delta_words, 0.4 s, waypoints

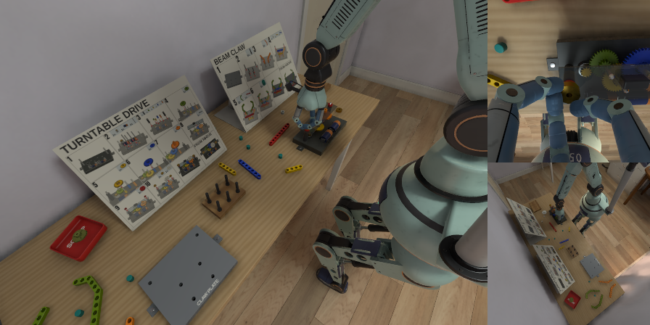R 188 539 622, 0 100 0, 96 0 29, 17, tips 0 -15 146, -10 16 135, -10 -12 137. Base. Camera 1355, -5 76 65, 100 6 0

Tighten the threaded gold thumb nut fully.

R right 2 down 1 near 1 tipaway 0 open 17t500489501i532499512m485524510 B500500500
